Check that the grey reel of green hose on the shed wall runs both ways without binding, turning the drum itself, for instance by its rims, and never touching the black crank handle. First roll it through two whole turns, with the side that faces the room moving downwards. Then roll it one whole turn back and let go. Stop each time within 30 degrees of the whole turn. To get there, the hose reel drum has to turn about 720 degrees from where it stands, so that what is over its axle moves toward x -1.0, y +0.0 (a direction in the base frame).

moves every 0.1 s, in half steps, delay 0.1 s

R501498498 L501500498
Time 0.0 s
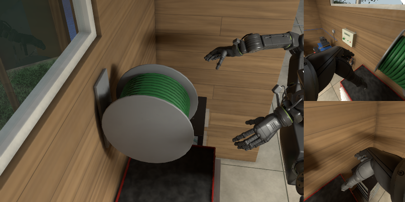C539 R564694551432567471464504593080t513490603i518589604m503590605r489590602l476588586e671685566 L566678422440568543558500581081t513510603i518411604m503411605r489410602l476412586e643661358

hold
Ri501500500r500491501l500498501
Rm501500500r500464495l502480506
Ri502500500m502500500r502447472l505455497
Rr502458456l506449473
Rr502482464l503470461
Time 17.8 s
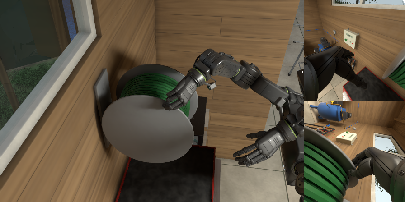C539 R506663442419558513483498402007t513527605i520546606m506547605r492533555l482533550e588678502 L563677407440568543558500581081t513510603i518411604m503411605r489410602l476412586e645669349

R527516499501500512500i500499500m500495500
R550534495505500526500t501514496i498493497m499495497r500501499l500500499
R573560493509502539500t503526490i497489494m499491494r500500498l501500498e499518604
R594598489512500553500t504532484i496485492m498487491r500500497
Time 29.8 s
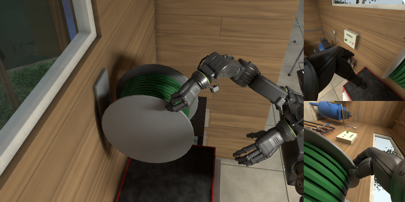C539 R508664442418556514483499402006t512529604i517548605m504548606r492534550l482533545e587679507 L562678407440568543558500581081t513510603i518411604m503411605r489410602l476412586e645669349

R515502500500500508500t501496500i500506500m500507500r500500501l500500501e498502521
R543520497504502522500t501495500i502505501r500500502e497508567
R564544493507502533500r500499502l501499502
R582578490510500545500i503502500r500499502l501499502
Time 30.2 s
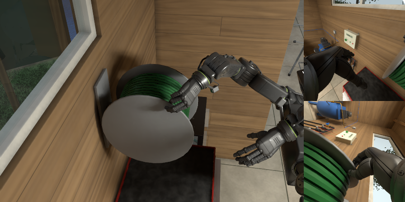C539 R510665441415551515482498402017t513525604i517554605m504554606r492534551l482533546e588678508 L563677407440567543558500581081t513510603i518411604m503411605r489410602l476412586e645669349

R593608485513498555500m501501500r500500502
R589634484515498562500r500500502l500500501
R574650484513498565500l500500501
R549660489514496567500r500500502l500500501
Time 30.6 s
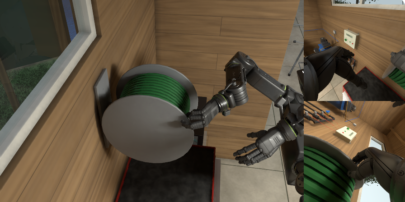C539 R523682440404520518481500402019t513523604i520555605m505555606r492533554l482532548e589682524 L563677408440568543558500581081t513510603i518411604m503411605r489410602l476412586e645669349

R525662493512496567500l500500501
R498660501513498569500
R476654504512498567500t500502500i500498500m500496499l500501501e455640496
R465632508512498561500t500504500i500496500m500494499e470620488
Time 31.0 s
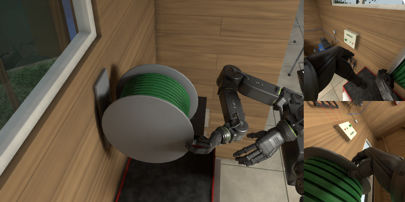C539 R525708439404480517482501402019t513523604i520555605m505555606r492533555l482532549e581700527 L563677407440568543558500581081t513510603i518411604m503411605r489410602l476412586e645669349

R461606510510498551500i500496500e482612495
R469572508508498537500t500503500i500496500m500496500e491590496
R477546506507500525500t500503500i500496500m500496500e496568499
R487524506t500503500i500496500m500496500e500540500
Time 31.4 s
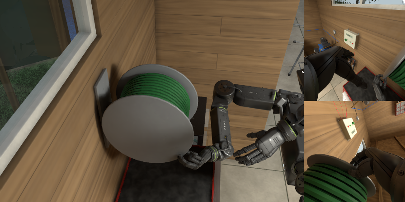C539 R519725440413454515483501402009t513527604i520550605m505549605r492533556l482533550e576720526 L563677407440568543558500581081t513510603i518411604m503411605r489410602l476412586e645669348

R495508504502500508500t500503500i500495500m500496500
Rt500499500i500495500m500501500
Rt500501500i500499500m500499500
Rt501513496i499495498m499494497r500501499l500500499
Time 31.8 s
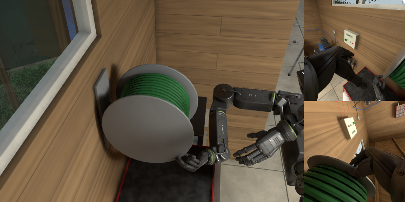C539 R517727440415449514483502402006t513528604i520546606m505547605r492533556l482533550e576725526 L563677407440568543558500581081t513510603i518411604m503411605r489410602l476412586e645670349

Rt503525490i497490495m499488494r500500497l500500498
Rt504531484i497485492m499485491
Rr500500498l501500498
R501498502i497484493r500500498l501500498
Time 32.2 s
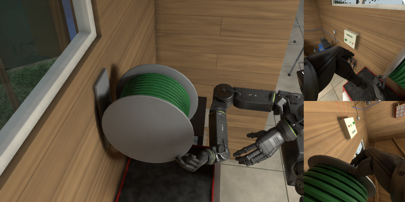C539 R517727440415449514483502402002t512531604i519546605m505546605r492533553l482533548e576725526 L563677407440568543558500581081t513510603i518411604m503411605r489410602l476412586e645670349

Rm500485492r500500498
Ri496485493r500500498l500500498
hold
Rr499500498l500500498
hold
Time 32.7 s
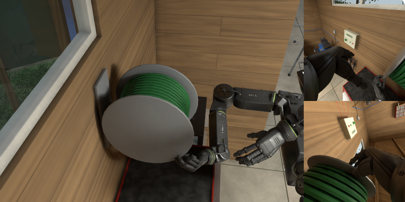C539 R517727440415449514483502402002t513530604i523544605m504545605r492533550l482533545e576725526 L563677407440567543558500581081t513510603i518411604m503411605r489410602l476412586e645670349

hold
R507490504498500494500i493485492r500501499l500501499
R517478502497500488500
R532454497496500478500
R544428494494500469500e505434505
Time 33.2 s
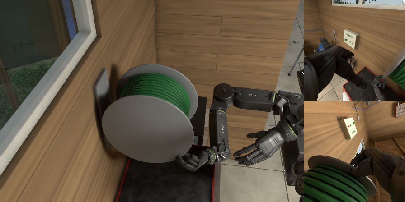C539 R518726440413452514483502402002t512531604i519545605m504545605r492534549l482534544e576724527 L563677407440568543558500581081t513510603i518411604m503411605r489410602l476412586e645670349

R550392493490500455500i498485493r500501499l500501499e511400503
R548362493487502444500
R531342498487502435500
R507334504488500433500i493485492r500501499
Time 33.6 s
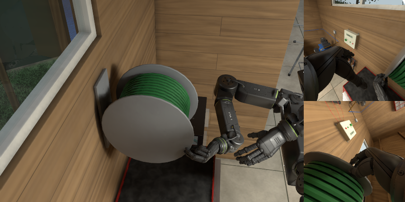C539 R526712438405474516483501401002t514530604i523544605m504545605r492535548l482535543e578710527 L564677407440567543558500581081t513510603i518411604m503411605r489410602l476412586e645669349

R480334510486500431500
R454338515484498432500
R429346519484498432500
R409358523482498434500
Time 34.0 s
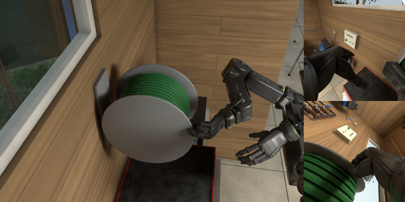C539 R526686438403514518482501402002t513531604i518546605m504546605r492536547l482535543e585689526 L564677407440567543558500581081t513510603i518411604m503411605r489410602l476412586e645669349

R402386522484498442500t503528485m500484490
R409418523485498452500e505468397
R430448517489498468500e508476407
R452470513492500479500t503529485i499485493m499485491e509482427
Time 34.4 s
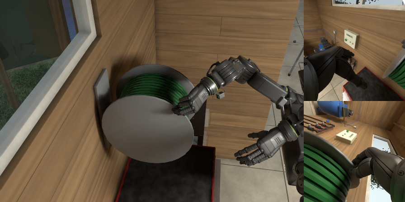C539 R512666441414549515482499402002t513531604i518546605m505546606r492536547l482535543e587680511 L563677407440567543558500581081t513510603i518411604m503411605r489410602l476412586e645669349

R472486510
hold
R495498505500500500500m500484490
hold
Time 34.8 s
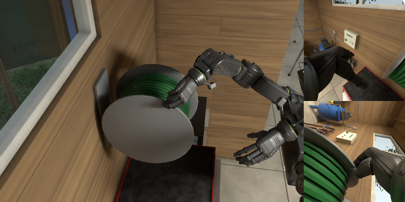C539 R506663442420558513482498402002t511531603i514546604m503546606r492536547l482535543e588677502 L563677407440567543558500581081t513510603i518411604m503411605r489410602l476412586e645669349

hold
Rt503528486
R501500504t501515494i502490496m500492495
R505498503t501500500i499500500m499500500
R509494502t500499500i499501500m500501500
R516488500t500499500i499502500m500501500e512486505
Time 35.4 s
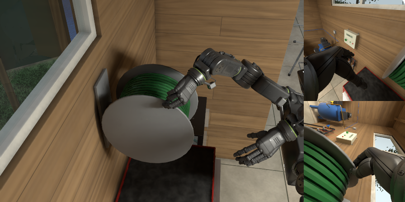C539 R506663442419558513483498402004t511530604i515546605m505547606r492536547l482535543e588677502 L563677407440567543558500581081t513510603i518411604m503411605r489410602l476412586e645669349

R531478498t500501500i500500499e521474507
R550466493t500500499i500501500m500501500e531462508
R566456490t501494500i501508501m500508500r500498502l500500502e541454507
R577448487t501488500i502513501m500512499r500498505l501498504e545454504
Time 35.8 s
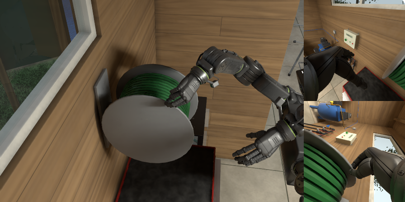C539 R509660442419558513482498402006t511529604i514547604m505548606r492536547l482535543e591673503 L562677408440568543558500581081t513510603i518411604m503411605r489410602l476412586e645669349

R579444487t501485501i502515501m501515499r500499504l500499503e548454500
R579444487i503511500r500500503l500499504e549456497
R570450489i503506500l500499503e544464494
R556460493i503503500m500502500r500500502
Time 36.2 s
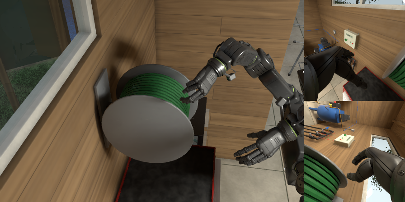C539 R522651439419557513482498402036t512515604i517563606m505564605r492534551l482534547e599665504 L563677407440567543558500581081t513510603i518411604m503411605r489410602l476412586e645669349

R540474495
R524486498r500500502l500500501
hold
Rr500500502
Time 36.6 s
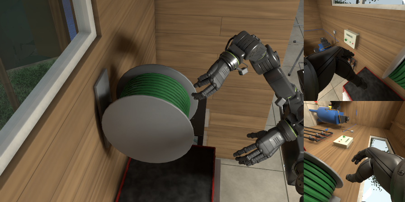C539 R529646438419558513482498402040t512513605i520565606m505565605r492534554l482533549e604662503 L563677407440568543558500581081t513510603i518411604m503411605r489410602l476412586e645669349

hold
hold
hold
hold
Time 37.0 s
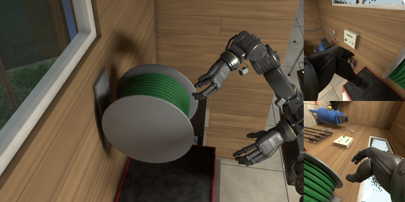C539 R530646437419558513482498402040t512512605i520565606m505565605r492534555l482533550e604662503 L563677407440568543558500581081t513510603i518411604m503411605r489410602l476412586e645669349

R505498503
R505498503
hold
hold
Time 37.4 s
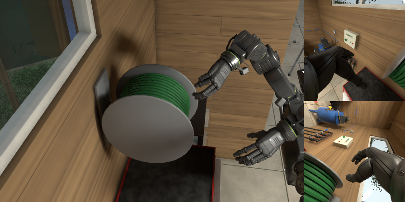C539 R530646437419558513482498402040t512512605i520565606m505565605r492534555l482533550e604662503 L563677407440568543558500581081t513510603i518411604m503411605r489410602l476412586e645669349

hold
hold
hold
